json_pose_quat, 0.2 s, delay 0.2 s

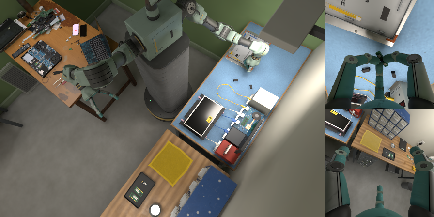R 204 -514 452, 78 4 -63, 11 -99 8, 142, tips 0 -82 147, 71 41 147, -71 41 147. L 474 461 62, -2 -2 -100, 46 89 -3, 7, tips 0 17 133, 7 -5 133, -7 -5 133. Base. Camera 723 -403 1379, -31 12 -94, 64 76 -11
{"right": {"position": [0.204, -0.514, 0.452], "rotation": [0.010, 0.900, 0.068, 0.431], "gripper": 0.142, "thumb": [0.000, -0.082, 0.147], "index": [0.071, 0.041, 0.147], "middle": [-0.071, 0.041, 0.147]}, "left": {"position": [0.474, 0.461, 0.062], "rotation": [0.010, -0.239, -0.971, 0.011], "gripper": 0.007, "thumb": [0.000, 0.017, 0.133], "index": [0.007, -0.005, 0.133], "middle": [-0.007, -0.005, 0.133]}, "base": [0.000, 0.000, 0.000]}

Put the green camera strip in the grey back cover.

{"left": {"position": [0.478, 0.484, 0.062], "rotation": [0.011, -0.416, -0.909, 0.015], "gripper": 0.000, "thumb": [0.000, 0.013, 0.131], "index": [0.003, -0.001, 0.130], "middle": [-0.003, -0.001, 0.130]}}
